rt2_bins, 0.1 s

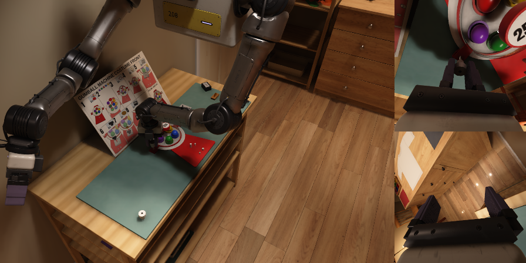R 731 -109 373, 62 11 -78, -40 -80 -44, 94. L 197 -131 66, 0 0 -100, -49 87 0, 24. Base. Camera 888 495 999, -62 -37 -69, -51 86 0

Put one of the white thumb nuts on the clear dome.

0 128 128 128 128 128 128 0 128 128 126 128 128 128 203 128 128 128
